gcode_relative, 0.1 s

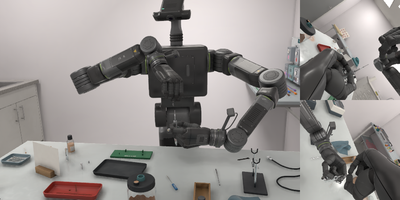R 441 -38 256, 9 -1 -100, 80 60 7, 0, tips 18 37 107, 19 52 108, 7 43 70, -10 41 63, -22 39 57. L 437 -41 176, -66 -73 17, -75 67 -1, 0, tips 18 -36 106, 19 -55 108, 7 -45 62, -11 -43 55, -23 -42 51. Base. Camera 1377 -71 502, -97 -5 -24, -4 100 -4

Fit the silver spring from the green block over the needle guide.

T1 G91 G1 X0.8 Y1.2 Z-1.2 A0.2 B0.0 C-0.3 S0.0
